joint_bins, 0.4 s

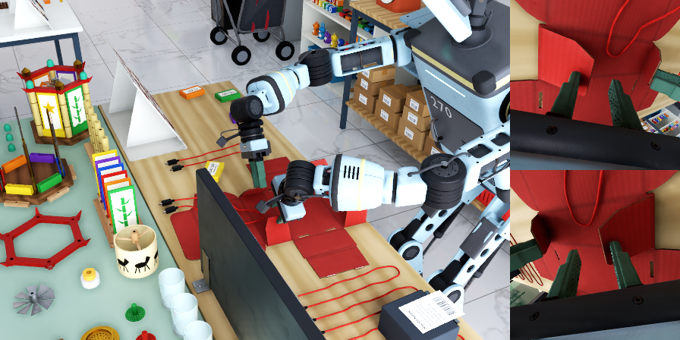R joints 104 18 -80 51 105 -70 27, 658 -80 71, 1 53 -84, -1 -84 -53, 37. L joints 104 15 -82 50 106 -69 28, 658 52 68, 1 -54 -84, 0 -84 54, 36. Torso joints 408. Base. Camera 1136 1114 987, -30 -77 -56, -94 35 1

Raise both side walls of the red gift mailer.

138 175 119 221 106 120 185 98 141 175 117 223 106 122 188 97 128 128 128 128
